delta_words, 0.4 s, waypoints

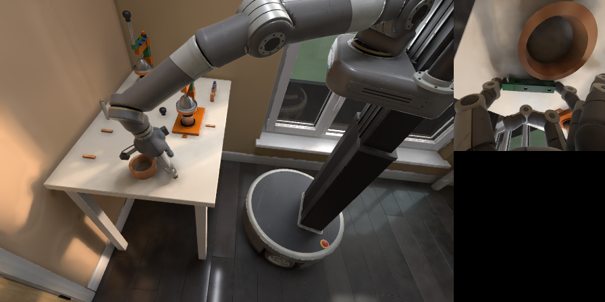R -185 635 510, 20 97 16, -59 -1 81, 103, tips 0 -66 179, 30 124 158, 0 60 179, -30 -25 119. Base. Camera 1426, 6 74 67, 100 -8 0

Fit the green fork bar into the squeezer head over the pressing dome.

R right 9 up 13 away 5 tipnear 6 tipleft 9 close 16t500513501i500503497m500480499r500500500 B500500500
